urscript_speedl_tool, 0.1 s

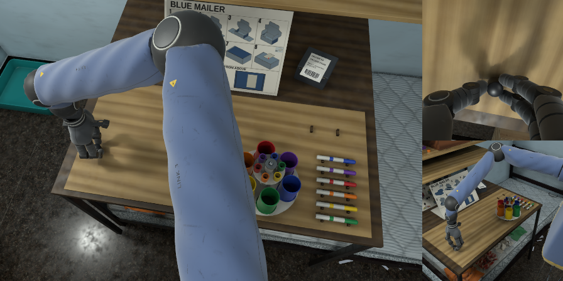R -400 976 466, 0 100 0, 0 0 -100, 17, tips 0 -19 176, 15 19 178, -15 21 178. Base. Camera 1797, -1 90 44, 100 1 0

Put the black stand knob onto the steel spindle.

speedl(in_tool([0.144, 0.033, -0.122, -0.02, 0.09, -0.53]), a=5)
rq_move(251)
set_thumb([0.000, 0.000, 0.000])
set_index([0.000, 0.000, 0.000])
set_middle([0.000, 0.000, 0.000])
set_base([0.000, 0.000, 0.00])
